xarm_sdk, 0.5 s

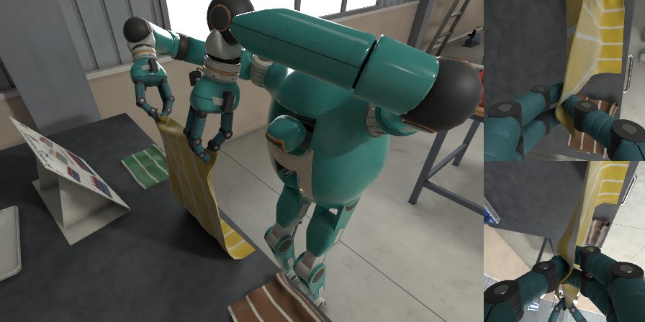R 473 -120 1198, 19 67 -71, -96 -1 -27, 0, tips 0 -4 146, 12 5 148, -12 4 147. L 471 116 1215, 25 -11 -96, -97 0 -25, 0, tips 0 6 146, 12 -4 148, -12 -3 147. Base. Camera 667 527 1513, -45 -67 -59, -81 58 -4
right.set_servo_cartesian([472.9, -120.4, 1198.1, -159.2, 40.2, -75.5])
right.set_gripper_position(0)
right.move_thumb(0.0, -4.5, 146.1)
right.move_index(11.5, 4.9, 147.6)
right.move_middle(-11.5, 3.9, 146.6)
left.set_servo_cartesian([471.4, 116.1, 1214.5, -165.3, -6.2, -91.6])
left.set_gripper_position(0)
left.move_thumb(0.0, 6.1, 146.3)
left.move_index(11.5, -3.6, 147.8)
left.move_middle(-11.5, -2.8, 147.2)
base.move(0.0, 0.0, 0.0)

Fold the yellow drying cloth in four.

right.set_servo_cartesian([508.6, -120.3, 1164.3, -156.5, 39.6, -74.2])
right.move_thumb(0.0, 9.0, 139.6)
right.move_index(11.5, -6.1, 142.5)
right.move_middle(-11.5, -6.7, 141.8)
left.set_servo_cartesian([506.8, 115.9, 1180.1, -162.5, -6.1, -91.9])
left.move_thumb(0.0, -7.7, 139.5)
left.move_index(11.5, 7.7, 142.5)
left.move_middle(-11.5, 7.4, 142.6)
